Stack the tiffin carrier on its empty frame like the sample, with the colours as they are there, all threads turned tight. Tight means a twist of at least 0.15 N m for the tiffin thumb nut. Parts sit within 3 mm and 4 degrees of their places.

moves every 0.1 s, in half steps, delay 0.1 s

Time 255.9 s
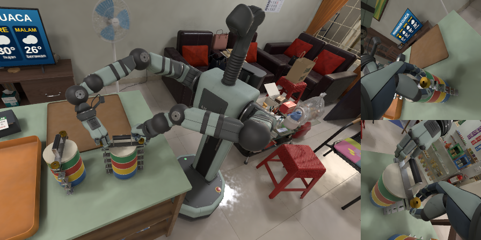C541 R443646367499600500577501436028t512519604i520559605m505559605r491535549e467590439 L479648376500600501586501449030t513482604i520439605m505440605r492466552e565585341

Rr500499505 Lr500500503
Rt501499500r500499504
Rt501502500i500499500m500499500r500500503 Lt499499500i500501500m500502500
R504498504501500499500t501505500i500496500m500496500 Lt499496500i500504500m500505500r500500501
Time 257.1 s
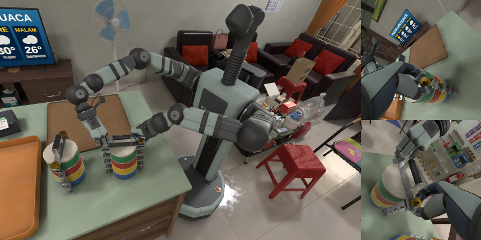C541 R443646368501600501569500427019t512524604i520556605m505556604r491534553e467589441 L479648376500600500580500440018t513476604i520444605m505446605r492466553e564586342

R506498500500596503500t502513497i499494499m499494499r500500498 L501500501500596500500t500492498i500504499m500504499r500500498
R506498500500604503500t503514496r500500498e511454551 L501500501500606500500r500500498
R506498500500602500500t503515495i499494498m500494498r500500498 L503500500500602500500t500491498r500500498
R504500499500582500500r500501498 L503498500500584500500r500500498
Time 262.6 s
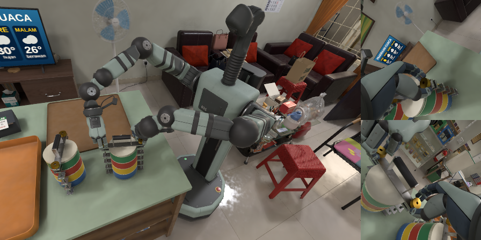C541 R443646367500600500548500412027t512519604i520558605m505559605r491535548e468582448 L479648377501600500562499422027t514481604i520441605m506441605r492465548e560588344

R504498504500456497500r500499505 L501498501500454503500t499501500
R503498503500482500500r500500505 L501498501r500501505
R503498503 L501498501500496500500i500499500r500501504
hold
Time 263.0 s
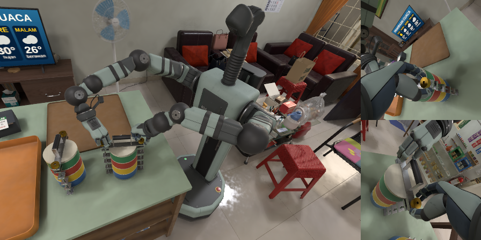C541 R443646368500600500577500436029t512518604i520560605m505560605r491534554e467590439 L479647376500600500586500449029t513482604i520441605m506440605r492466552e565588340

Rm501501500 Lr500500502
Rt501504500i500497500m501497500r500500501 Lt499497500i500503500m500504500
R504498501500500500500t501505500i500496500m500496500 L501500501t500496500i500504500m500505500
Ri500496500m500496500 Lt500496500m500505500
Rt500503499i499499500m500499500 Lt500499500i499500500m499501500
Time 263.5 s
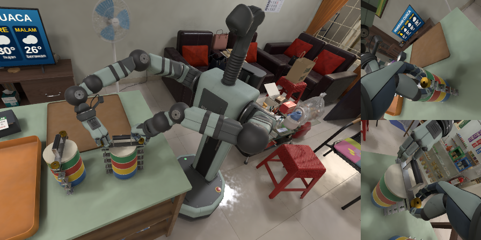C541 R443646368500600500576500436023t513522605i520557605m505557605r491534556e467590440 L479648376500600500586500450023t513479604i520443605m506443605r492466555e565588341

Rt501510497i499496499m500497499r500500498 Lt501491498i499504499m499504498r500500499
Rt501511497i499496499m500496498 Lt501485496i499507499m499507497r500500497
R504498501500510500500t501509498r500500497 L503498503500510500500t500491498i500504499m500505498
R504498501500532500500t501510498i500496499m500496499 L503498503500532500500t501490498i500505499
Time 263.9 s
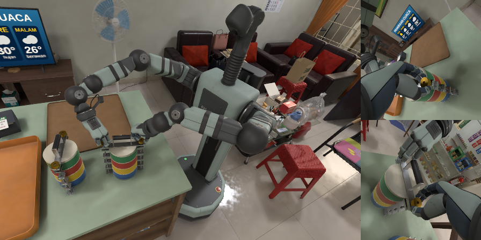C541 R443646368500600500574500433019t512524604i520556605m505556604r491534553e467589440 L479648377500600500585500447018t513476604i520444605m505446604r492466553e564588341

R504498501501558501500t502512497i499495499m500495499r500500498 L504498501500560500500t501489497m500505499r500500498
R506496500501584501500r500500498 L504498501500584500500t501488497i499506499r500500498
R506498500500598503500t502513496i499494498m499494498r500500498e506452555 L501500501500598500500r500500498
R504498501500602503500r500500498 L503500503500604500500t501490497r500500498
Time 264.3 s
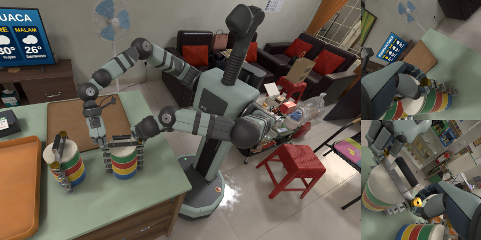C541 R443646368500600501534501406019t512524604i519555605m506555605r491534551e468581449 L479648376501600500550500413018t513476604i520444605m505446605r492466551e560587345

R503498500499592501500i500495499r500501498 L504498501500594500500r500500498
R504498499499572501500i499494499r500501498 L506498500500572500500t500490498i500505499m500504499r500499498
R504496499501544501500 L506498500500544500500t499492498i500504499m500503499
R504498499501518501500t502511497m500495498r500501498 L506498500500520500500t499493498m500502499
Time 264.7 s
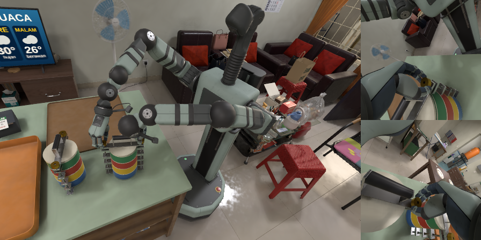C541 R443646368500600500471500404018t512524604i520556605m505555605r491535549e471572454 L479647377501600500487500401018t513477604i520445605m505446605r492465548e544588363

Lt499494498i500503499r500499499
R503498500500500500500t502510498i500495499m500496499 Lt500496499m500502499r500499500
Li500502499
Rt501509498 Lt500494499i499503499r500500501
Ri499496499m500497499 Lt501492498i499504499m500503499
Rt501507498 L506498500t501491498
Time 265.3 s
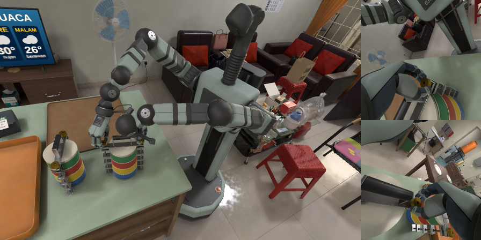C541 R443646368500600500469500405019t513524604i520555605m505555605r491536547e472572454 L479647377501600500485500401019t513477604i520444605m505446605r492465548e543588364

Ri499497499m500498499 Lm500504499r500499499
Rt501506499 L506498500i500505499
Rr500500501
Rt501508498i500496499m500497499
Rt501507498i500497499m500498499r501500500 Lt501494499i499503499m500502499
Rt500502500i500499500m500499500r500500499 Lt500498500i500501500m500501500
R504498499500498500500t500499500i499500500m500501500 L506498500501498501500t500501500i500499500m500499500
R504498499500480500500t500499500i500501500 L506498500500480500500
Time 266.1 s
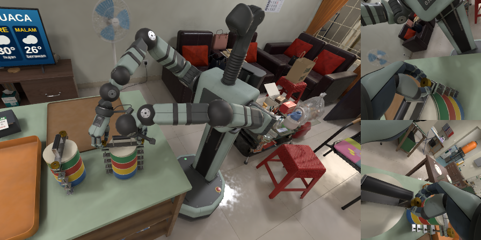C541 R443646368500600500469500405020t513523605i520556605m505556605r492536547e472572454 L479647377501600500485500401020t512477605i520444605m505445605r492464547e544588363

R503498500500456500500t500499500i500501500m500501500 L504500499500454500500i500499500m500499500
R503498500500428500500t500499500i500502500m500501500 L504500501500426500500t500501500i500498500m500499500
R504498501499408499500t500497500i500503500m500504500 L506498500500406500500t500503500i500496500m500497500e563512416
R501498501499398499500 L504498499500398500500t501503500i500497500m500497500
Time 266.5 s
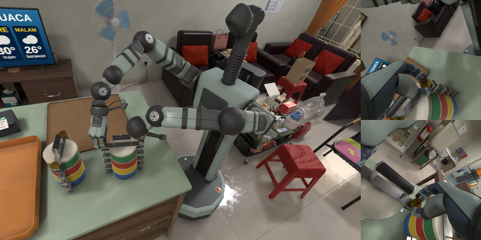C541 R443646368500600501511501401024t512521605i520558605m505557605r491536547e469575454 L479648377501600500528500404024t512479605i520442605m505444605r492464547e551586354

R501498501500400500500m500502500 L503498497499402501500m500497500
R503500503500418500500t500499500r500499504 L501496501499420501500
R504500504501442499500t500499500r500498505 L501496501500442500500m500498500r500501503
R503498506501470499500r500498506 L501498501500468500500r500501504
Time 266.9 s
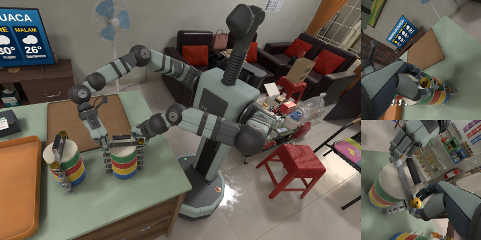C541 R443646367500600500571500430028t512519605i520560605m505560605r491535549e467586443 L480647376501600500581500442029t513482604i520440605m505440605r492464547e563589341

Rm500501500r500499505 Lr500501504
Lr500501504
Ri500501500 Lr500501504
Lr500501503
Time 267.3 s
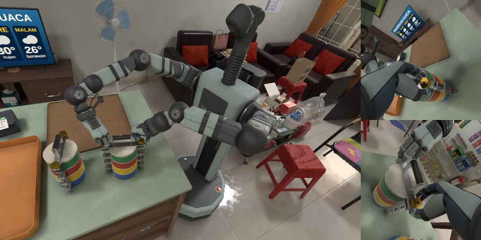C541 R443646368500600501577500436029t512518605i520560605m505561605r491534555e467590439 L479647377501600500586500449030t513482604i520440605m505439605r492466554e564589340

hold
L501500501
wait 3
R504498499499498501500t500504500i500497500m500497500 L501498501501498501500t500496500i500503500m501504500
Rt500505500i500495500m501496500 Lt500495500i500505500m501505500
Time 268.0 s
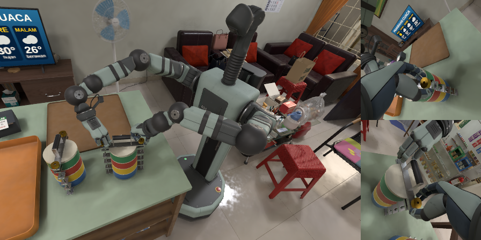C541 R443646368500600501576500435030t512518605i520561605m505561605r491534555e467590439 L479647377501600500586500449030t513482604i520440605m505439605r492466555e564589340

Rm501496500 Lt500495500m500505500
R504500501500502500500t500501500i500499500m501500500 L503498500499500501500t500494499m500503499
Rt501508498i500497499m500498499 Lt501487496i499505498m499506497r500500498
R503498503500502500500t501514496i499494498m499495498r500500498 L503498500500502500500t501489497i499504499m500504498
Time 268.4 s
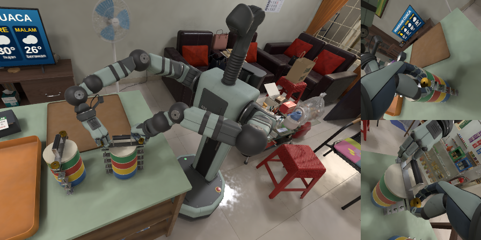C541 R443646367500600500577500436022t512522605i520557605m506557605r491534555e467590439 L479647377500600500586500450021t513478605i520444605m505444605r492466555e564589340

R504498501500520500500t501509498i499497499m499497499 L503498500500520500500i499505499m500505499r500500498
R503498500500544500500t501508498r500500498 L501498501500544500500t500490498m500505499r500500498
R506498500499570501500t501510497i500496499m500497499r500500498 L501498501499572501500t499489497r500500498
R506498500499592501500t501512497i500495499m500496499r500500498 L503500500499592501500t499490497r500500498
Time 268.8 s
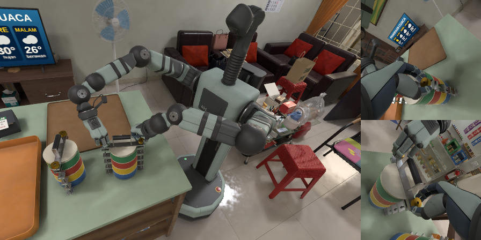C541 R443646368500600500565500424019t512524604i519556605m505556604r491534553e467586444 L479647377500600500577500436019t514477604i520445605m505445605r492466553e563589341

R504498499500600500500t501513496r500500498e509460550 L503500500500600500500t499491498i500504499m500503499r500500498
R504498499500598500500t502514496i499495499m500495499r500500498 L501500501500598500500r500500498
R504498499499580501500t503515496m500494498r500500498 L503500500501580501500t498493498i500503499r500500498
R504498499500558503500i499493499m500492498r500501498 L503498500500558500500t498493498m500502499r500499498
